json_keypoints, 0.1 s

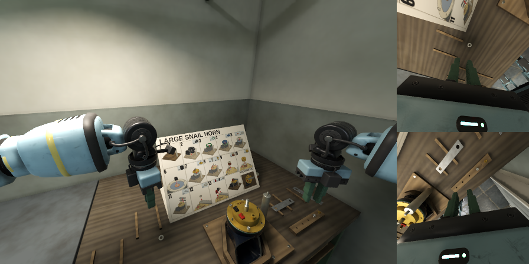R 562 -354 124, 0 1 -100, -10 -99 -1, 21. L 535 140 141, 0 0 -100, -83 -56 0, 16. Base. Camera 219 0 467, 94 0 -34, 0 -100 0
{"right": {"points": [562.2, -355.8, 243.7, 564.2, -334.0, 124.0, 560.0, -374.6, 123.5]}, "left": {"points": [535.6, 140.6, 261.0, 520.2, 130.3, 141.1, 550.5, 150.6, 141.0]}, "base": [0.0, 0.0, 0.000]}

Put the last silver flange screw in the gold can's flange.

{"right": {"points": [577.1, -397.0, 213.9, 579.1, -376.0, 94.0, 575.2, -416.7, 93.8]}, "left": {"points": [535.7, 140.6, 260.8, 520.3, 130.4, 140.8, 550.6, 150.7, 140.8]}}
